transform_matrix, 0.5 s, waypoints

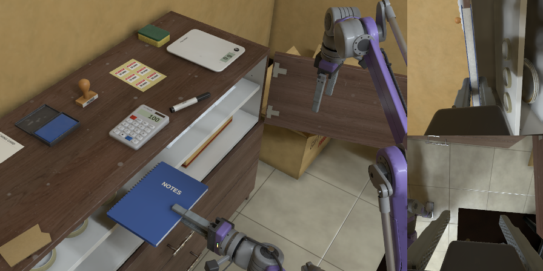R 370 -549 877, 0 0 -100, 0 -100 0, 80. L 502 -65 782, 100 0 0, 0 0 -100, 13. Camera 74 485 1681, 40 -61 -68, -82 -57 3
right matrix: 1.000 -0.001 0.000 0.370 -0.001 -1.000 -0.001 -0.549 0.000 0.001 -1.000 0.877; gripper: 0.080
left matrix: -0.001 0.005 1.000 0.502 -1.000 -0.003 -0.001 -0.065 0.003 -1.000 0.005 0.782; gripper: 0.013

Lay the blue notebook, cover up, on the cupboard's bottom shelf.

right matrix: 1.000 -0.001 0.000 0.370 -0.001 -1.000 0.000 -0.549 0.000 0.000 -1.000 0.877
left matrix: 0.000 0.006 1.000 0.512 -1.000 0.005 -0.001 -0.182 -0.005 -1.000 0.006 0.632; gripper: 0.000
